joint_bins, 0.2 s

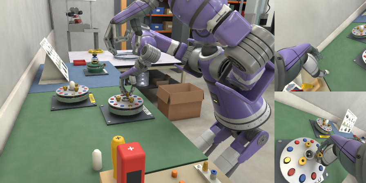R joints 150 30 -108 124 -100 99 -48, 464 -102 90, -1 1 -100, 75 -67 -1, 10, tips 15 33 123, 25 59 125, 3 58 124, -10 40 62. L joints 154 45 -78 85 91 -94 30, 555 204 343, 0 0 -100, -98 19 0, 44, tips 15 -17 124, 24 -77 126, 6 -76 125, -10 -40 66. Torso joints 331. Base. Camera 702 799 436, -28 -90 -34, -96 29 2

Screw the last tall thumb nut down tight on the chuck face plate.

132 104 118 93 172 144 191 0 128 127 129 128 128 128 128 130 129 128 128 127 128 128 128 128 128 128 128 118 128 128 128 128 128 128 128 128 128 128 128 128 128 128 128 128
